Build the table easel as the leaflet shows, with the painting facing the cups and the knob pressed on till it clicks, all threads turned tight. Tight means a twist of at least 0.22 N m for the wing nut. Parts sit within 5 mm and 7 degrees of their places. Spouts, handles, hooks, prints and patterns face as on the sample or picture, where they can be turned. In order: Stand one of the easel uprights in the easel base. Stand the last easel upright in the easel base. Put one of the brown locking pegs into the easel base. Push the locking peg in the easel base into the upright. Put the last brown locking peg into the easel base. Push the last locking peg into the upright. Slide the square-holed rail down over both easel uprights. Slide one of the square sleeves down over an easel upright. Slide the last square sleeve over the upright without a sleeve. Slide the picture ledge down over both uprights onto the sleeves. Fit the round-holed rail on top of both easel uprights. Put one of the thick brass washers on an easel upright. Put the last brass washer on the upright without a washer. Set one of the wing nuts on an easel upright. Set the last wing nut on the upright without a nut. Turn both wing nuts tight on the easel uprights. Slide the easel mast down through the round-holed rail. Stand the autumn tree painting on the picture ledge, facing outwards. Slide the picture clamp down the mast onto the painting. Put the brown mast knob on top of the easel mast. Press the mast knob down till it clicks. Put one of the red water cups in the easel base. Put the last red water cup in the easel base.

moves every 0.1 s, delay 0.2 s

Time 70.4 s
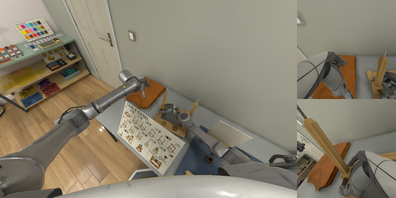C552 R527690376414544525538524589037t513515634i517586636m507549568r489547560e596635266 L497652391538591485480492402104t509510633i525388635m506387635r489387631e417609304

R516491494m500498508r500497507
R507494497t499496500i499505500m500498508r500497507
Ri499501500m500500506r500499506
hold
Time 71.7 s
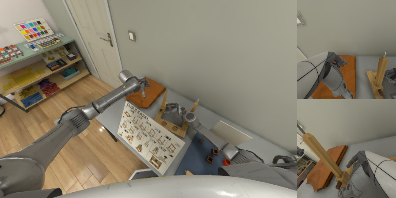C552 R536686373414544525538524589048t511507634i516595636m507547580r489543571e603632263 L497652391538591485480492402104t509510633i525388635m506387635r489387631e417609304

Rt499496501i502505501m499501512
Rt498490501i506511501m498512535
Rt498486500i506511500m499543550
Rt498488498i507511498m501557539
Rm502550518
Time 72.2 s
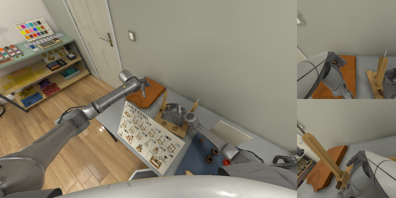C552 R536686373414544525538524589062t510500635i520604637m505552606r489543571e603632263 L497652391538591485480492402104t509510633i525388635m506387635r489387631e417609304

Rm501528503
hold
hold
hold
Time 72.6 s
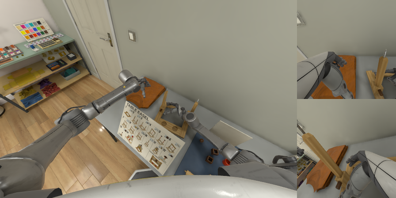C552 R535686373414544525538524589104t509490633i525612635m507612636r489543571e603632263 L497652391538591485480492402104t509510633i525388635m506387635r489387631e417609304

R501495493499502503500t501507501i500493501m500497500
R503491486497504507500t502510501i500490501m500493500
R507487472494507513500t502512501i500488501m500490500
R511483459491510519500t502511500i500490500m500489500
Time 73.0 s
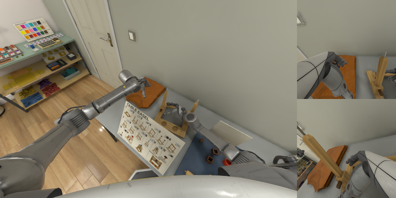C552 R536684371412540527539527588095t510496634i525606636m507609636r489543571e606631261 L497652391538591485480492402104t509510633i525388635m506387635r489387631e417609303

R514482450488511523500t502510500i500490500m500489500
R515482447486511524500t502511500i500490500m500489500
R516483447484510524500t502511500i500489500m500489500
R518484448482510523500t502511500i500489500m500490500
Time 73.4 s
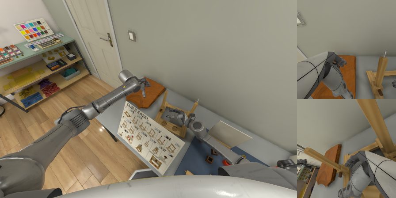C552 R541678355409521535541549577071t512508634i525594636m507597636r489543571e612629248 L497652391538591485480492402104t509510633i525388635m506387635r489387631e416609304

R520484448480510521500t502510500i500489500m500490500
R521484449479509519500t501509501i500489500m500489500
R521485450478509518500t501509501i500494500m500489500
R522486450476509517500t500502500i500494500m500495500
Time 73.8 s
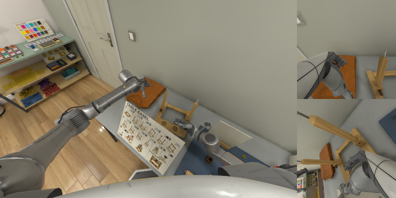C552 R549671334411504546531579553044t514521634i525580636m506583636r489543571e624619230 L497652391538591485480492402104t509510633i525388635m506387635r489387631e417609304

R523487452475508515500t501503500m500495500
R524487454475508513500t500504499i500497499m500498499
R526487456474508511500t501512497i500495498m500494498r500500498
R527488458473509510500t500501500i500499500m500499500r499500500
